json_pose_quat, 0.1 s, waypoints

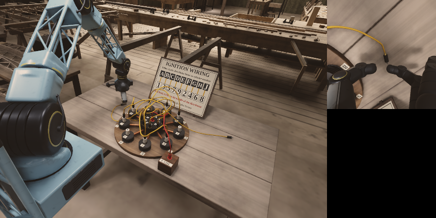R 761 270 912, 7 7 -100, 71 70 9, 24, tips 0 -24 158, 30 122 159, 0 23 160, -30 125 157. Base. Camera -121 -454 1621, 75 35 -56, 46 -88 6
{"arm": {"position": [0.761, 0.270, 0.912], "rotation": [0.018, 0.385, 0.922, 0.044], "gripper": 0.024, "thumb": [0.000, -0.024, 0.158], "index": [0.030, 0.122, 0.159], "middle": [0.000, 0.023, 0.160], "ring": [-0.030, 0.125, 0.157]}, "base": [0.000, 0.000, 0.000]}

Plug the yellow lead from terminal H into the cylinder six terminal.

{"arm": {"position": [0.765, 0.287, 0.894], "rotation": [0.020, 0.287, 0.957, 0.046], "thumb": [0.000, -0.025, 0.158], "index": [0.030, 0.125, 0.156], "ring": [-0.030, 0.124, 0.157]}, "base": [-0.001, 0.000, 0.000]}
